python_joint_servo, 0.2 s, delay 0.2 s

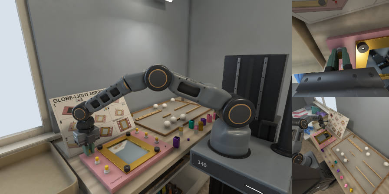R joints 48 59 61 0 60 41, 461 -442 50, 1 0 -100, -100 -1 -1, 13. Torso joints 499. Base. Camera 686 181 450, -66 -70 -25, -72 69 -3
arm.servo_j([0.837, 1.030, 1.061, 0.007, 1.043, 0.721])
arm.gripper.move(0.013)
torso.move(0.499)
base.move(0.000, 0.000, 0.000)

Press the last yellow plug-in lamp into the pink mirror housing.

arm.servo_j([0.837, 1.072, 1.032, 0.007, 1.044, 0.721])
arm.gripper.move(0.000)
torso.move(0.498)
